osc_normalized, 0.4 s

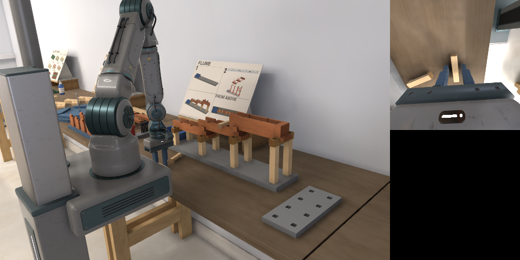R 317 155 17, 0 0 -100, -100 -1 0, 30. Base. Camera -329 -837 548, 61 73 -32, 75 -66 -5

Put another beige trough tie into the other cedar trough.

[0.000, 0.000, -0.015, 0.000, 0.000, 0.000, 0.46, 0.000, 0.000, 0.000]
